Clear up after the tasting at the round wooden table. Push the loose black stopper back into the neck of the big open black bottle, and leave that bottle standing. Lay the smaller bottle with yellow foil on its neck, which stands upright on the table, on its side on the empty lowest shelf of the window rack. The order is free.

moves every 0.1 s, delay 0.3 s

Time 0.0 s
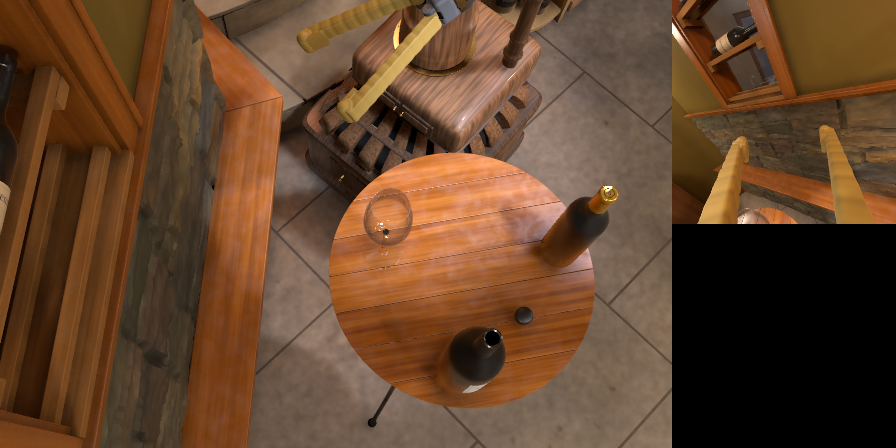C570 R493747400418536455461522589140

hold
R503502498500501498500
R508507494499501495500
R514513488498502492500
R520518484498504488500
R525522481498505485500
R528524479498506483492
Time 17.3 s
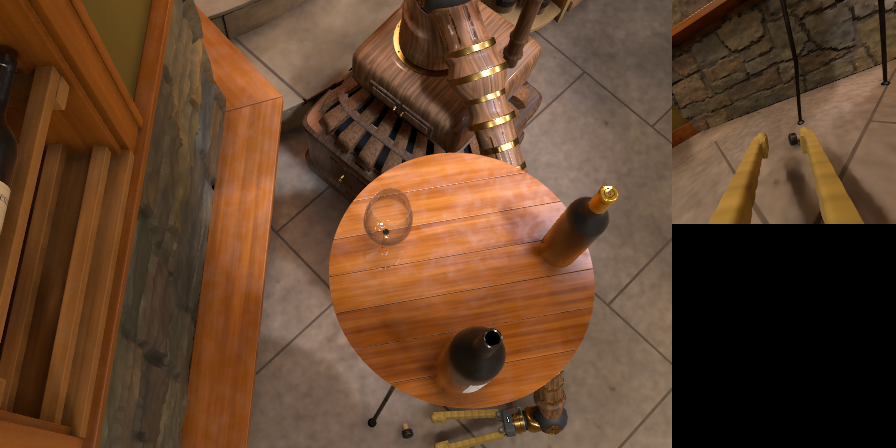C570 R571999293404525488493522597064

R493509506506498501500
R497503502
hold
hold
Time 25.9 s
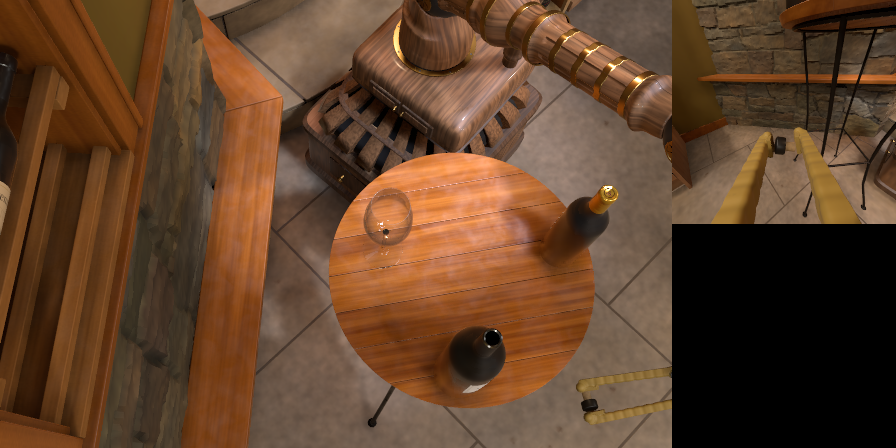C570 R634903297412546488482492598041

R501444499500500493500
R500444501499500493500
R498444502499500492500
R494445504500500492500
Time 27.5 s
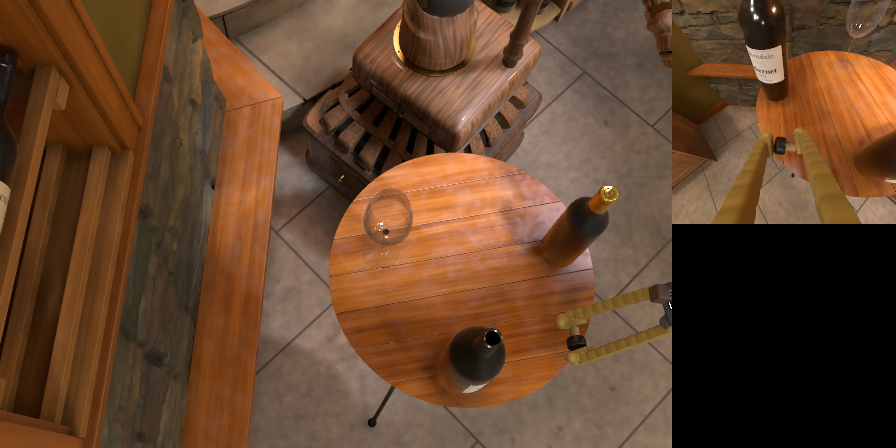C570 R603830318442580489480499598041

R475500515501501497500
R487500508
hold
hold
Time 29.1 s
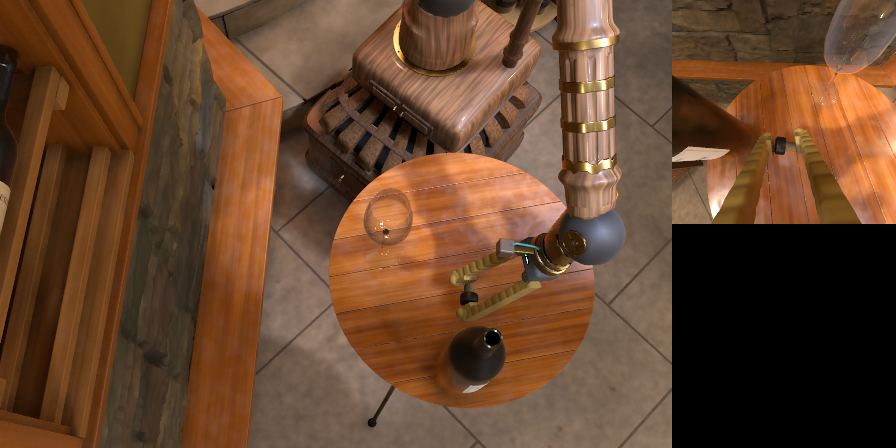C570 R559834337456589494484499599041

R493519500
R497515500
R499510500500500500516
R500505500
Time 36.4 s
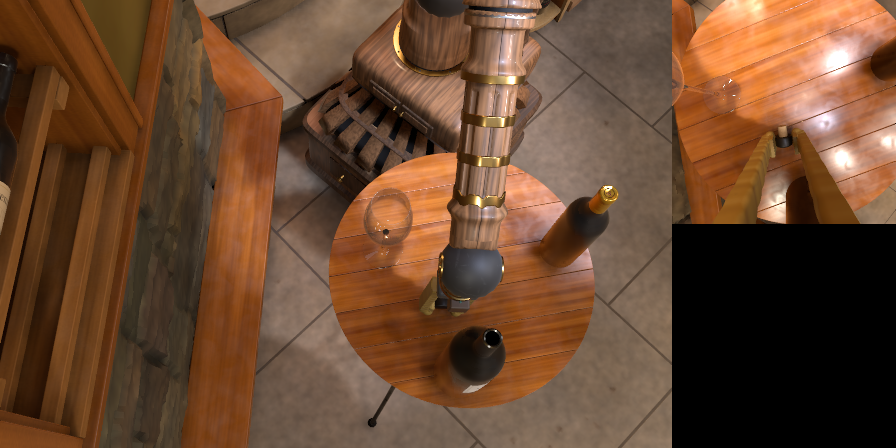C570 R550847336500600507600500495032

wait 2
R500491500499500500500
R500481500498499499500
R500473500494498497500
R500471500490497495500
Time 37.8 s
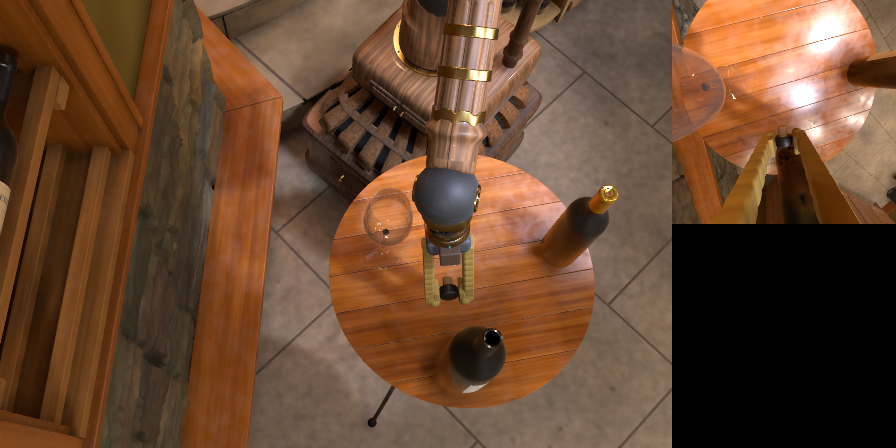C570 R551825336514597480599487505032

R499462497482498497500
R499460496482498497500
R499458495481499497500
R501458494481499498500
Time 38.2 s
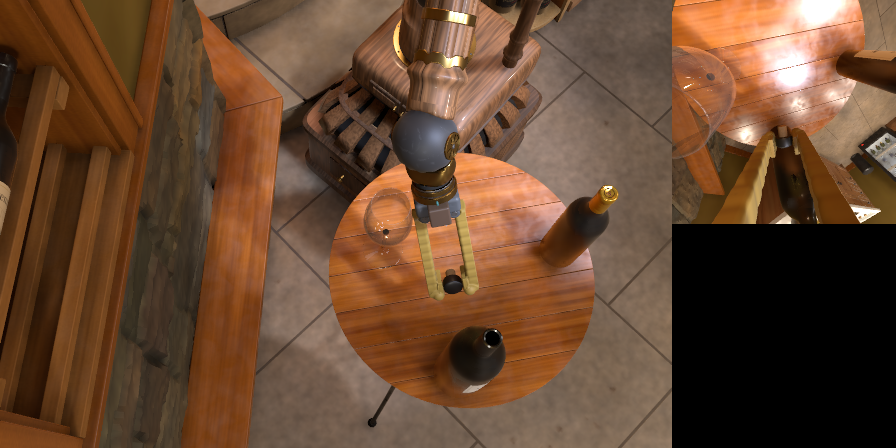C570 R551808335524586455597481515032

R501456493482500498500
R502455491482500498500
R504455489481500499500
R504455488481501499500
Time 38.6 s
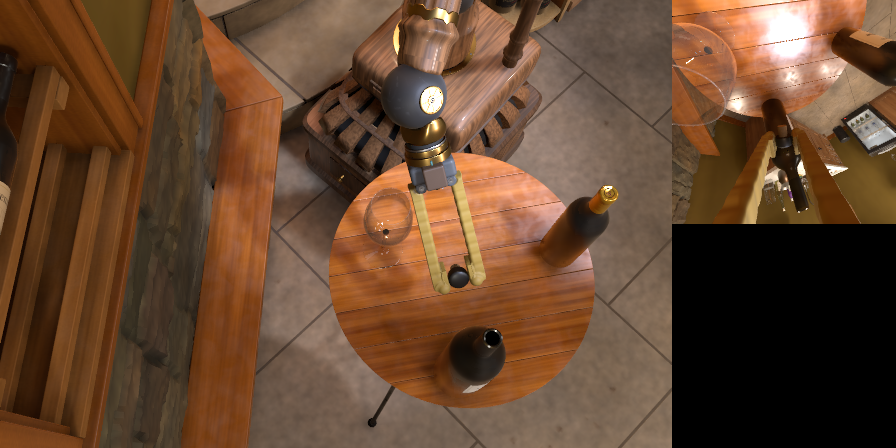C570 R551791333528570434596482522032

R504456485481502499500
R504457483481502499500
R505460480481502499500
R505465478481502499500
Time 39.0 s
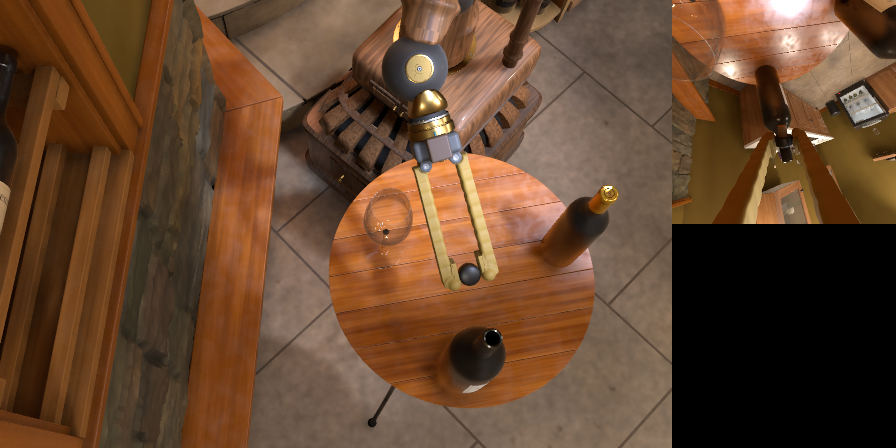C570 R552772328529550419596487525032

R505474475482503499500
R506482472483503500500
R506492470484503500500
R506502469485503500500
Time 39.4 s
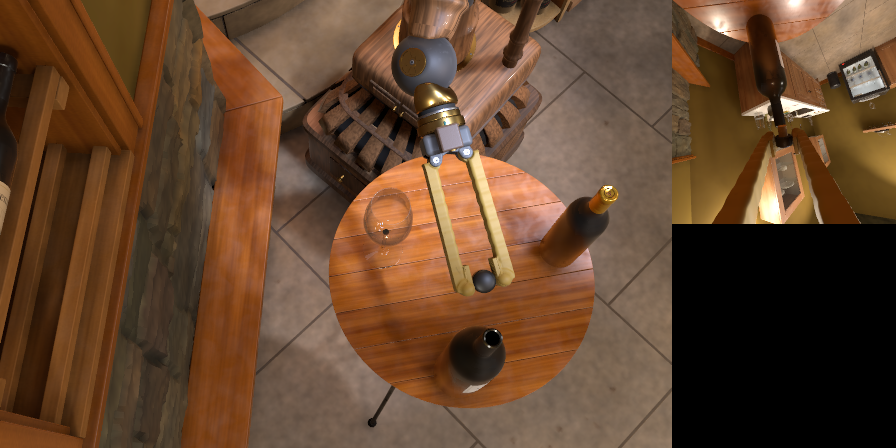C570 R554755320526528408597493525032

R506507474487503500500
R504508482491502500500
R503506490495501500500
hold
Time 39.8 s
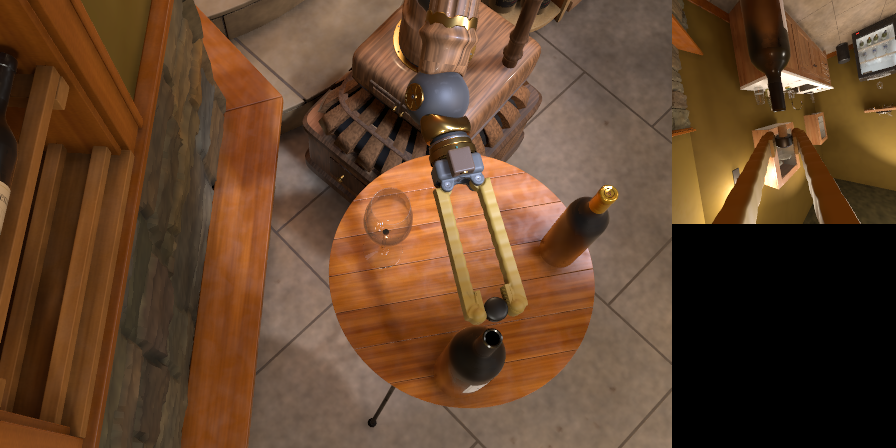C570 R556750309522509403598497522032

R501500499499500500500
R500499500
hold
hold
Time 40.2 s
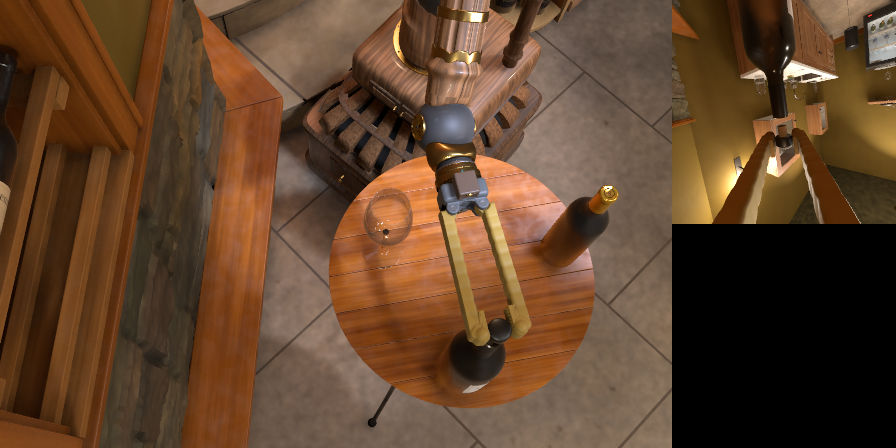C570 R557753303519498402598500519032

hold
R500506500
R500512500500501500490
R500514500
R501513500
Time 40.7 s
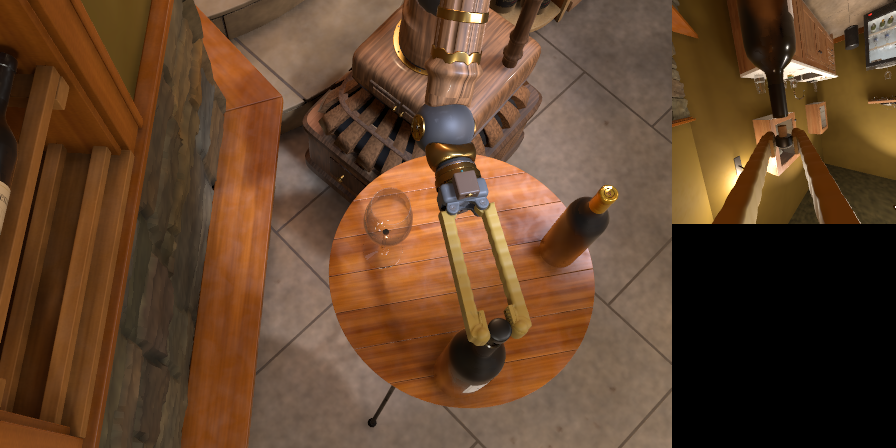C570 R557753303519498402598500519032

R501512500
R500511500
R500511500
R500509500
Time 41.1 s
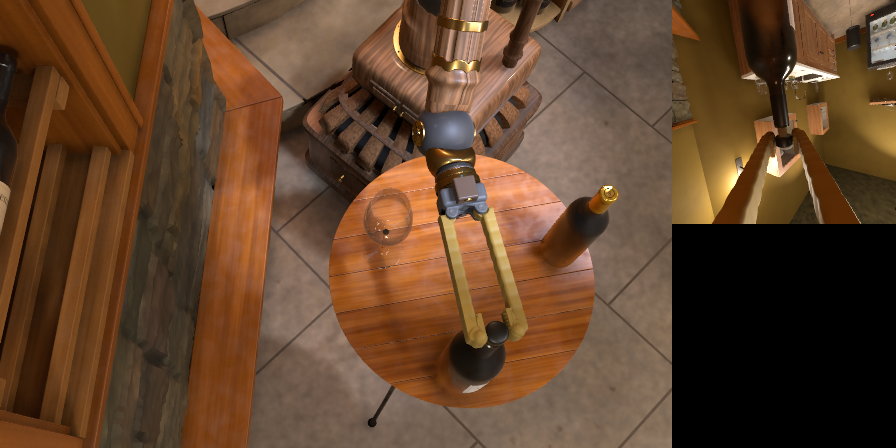C570 R557758303518498402598500518032

R500505500
R500504500
hold
hold
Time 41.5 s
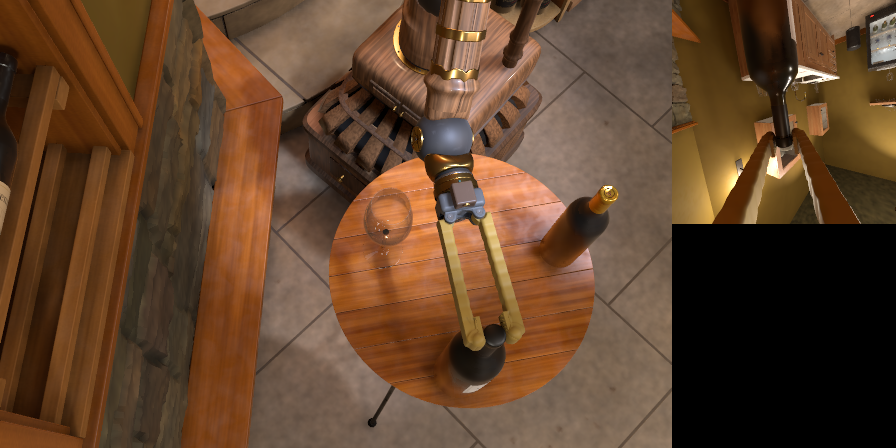C570 R557763303518498402598500518031

R500505500
R500506500
hold
hold
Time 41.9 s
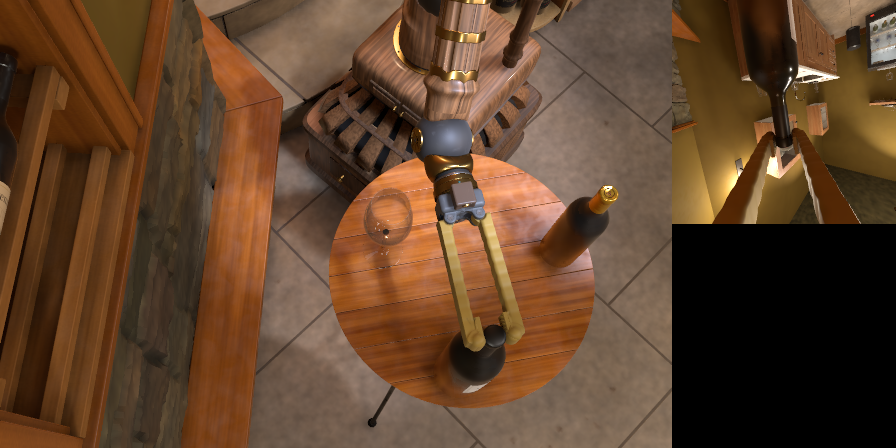C570 R557763302518497402598500518031

R500502500
R500498500
R500498500501500500500
hold
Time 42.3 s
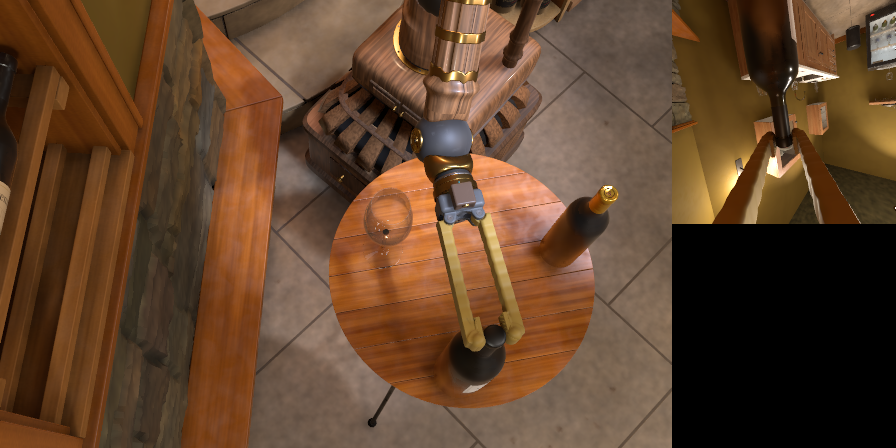C570 R557763302519497402598500519031

hold
R500497501500500500518
hold
hold
hold
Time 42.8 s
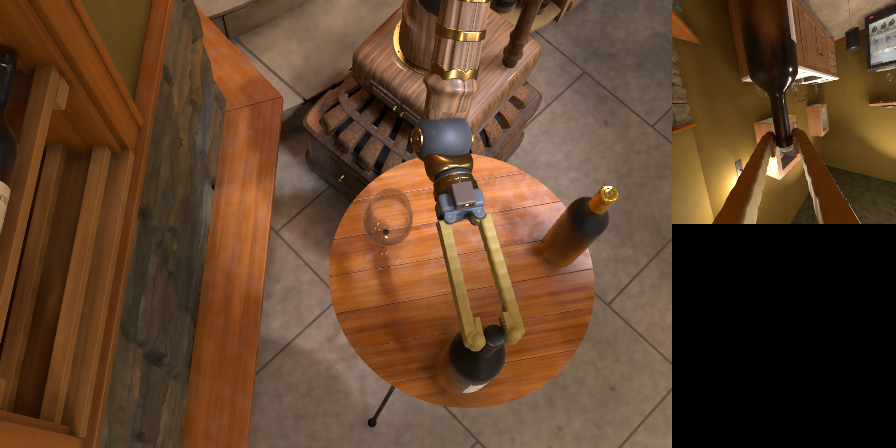C570 R557763302519498402598500519031

R500500500
hold
hold
hold
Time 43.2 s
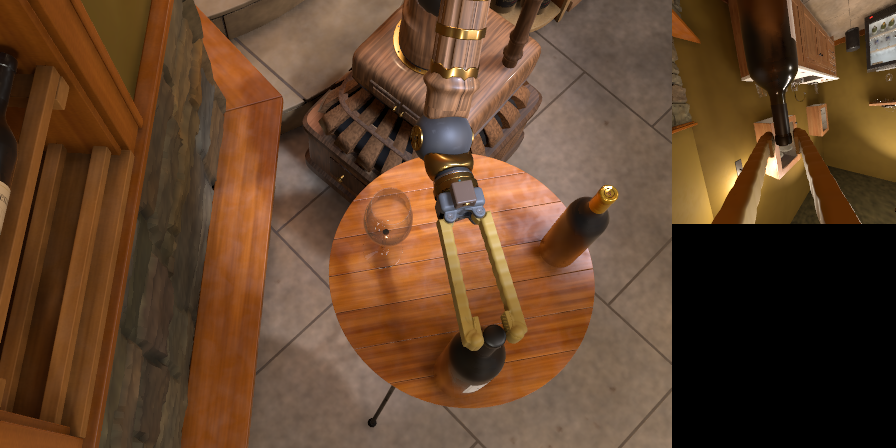C570 R557762303519498402598500519041

hold
hold
R499500508500500500515
R498501518500500500520
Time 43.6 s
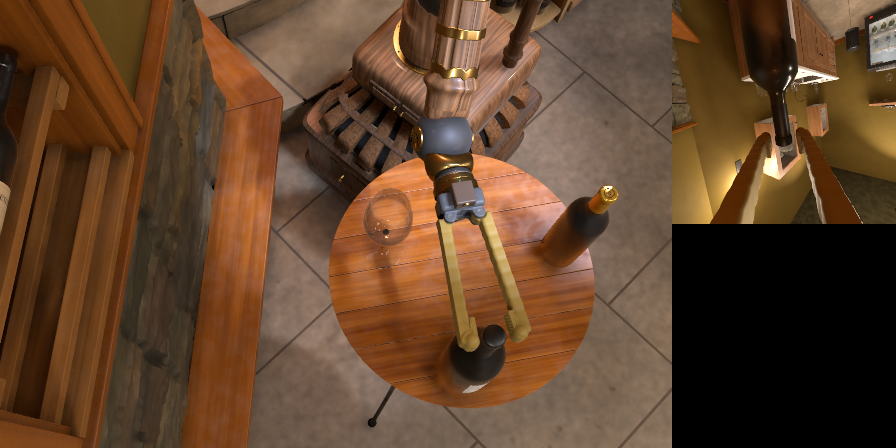C570 R557762303519498402598500519050

R499504530500498500500
R502510538501496500521
R509518541502493500500
R517523542502490501520
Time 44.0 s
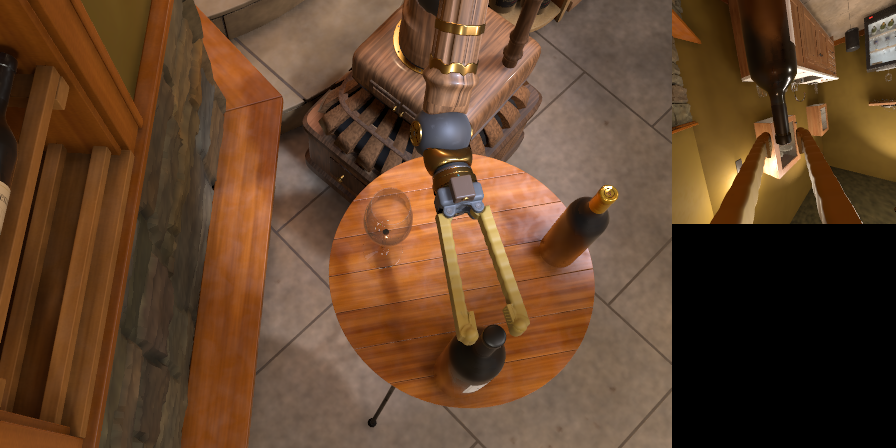C570 R557762306519498402598500519050

R520527541502488501500
R521528541503486501509
R520529541503485501500
R518530541502484501509
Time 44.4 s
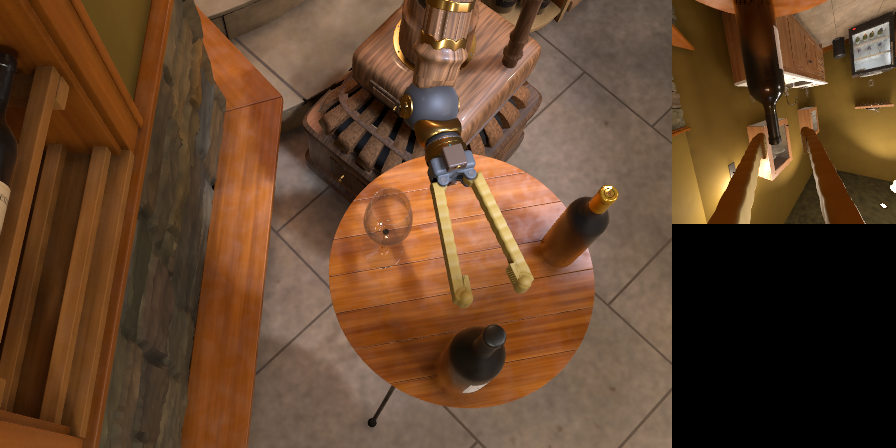C570 R560769323527500404596500527074

R515532541502483501500
R514533540502482501510
R513534538502481501500
R513535536502480501509
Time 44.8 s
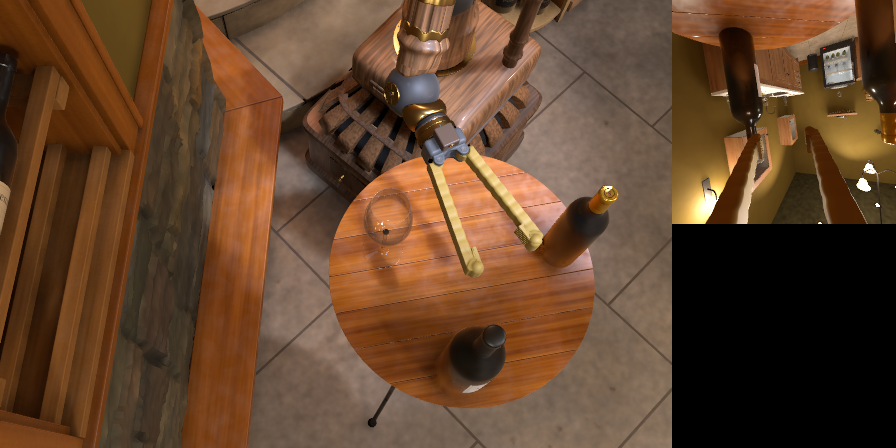C570 R568782341546503411589500546087

R515536533501480500500
R519537529500480499507
R523538525500480499500
R527538522500480499500
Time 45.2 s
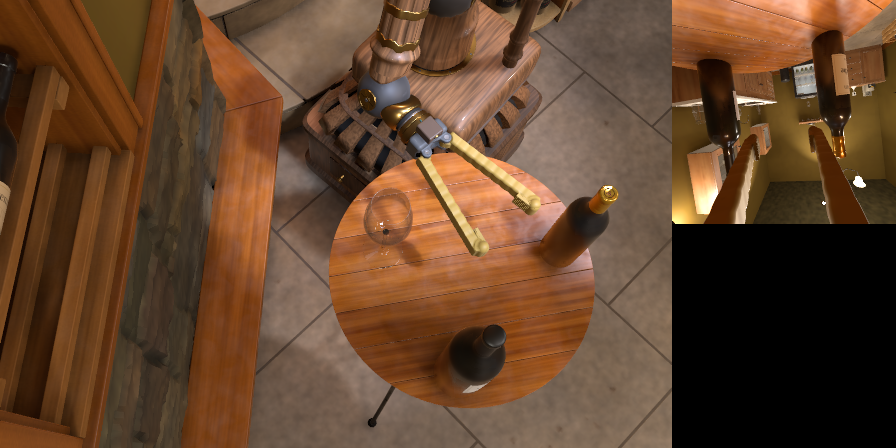C570 R574796358566506425575500566101

R528534518500483500500
R526528513500487500500
R519520509500490500500
R513512505500494500500
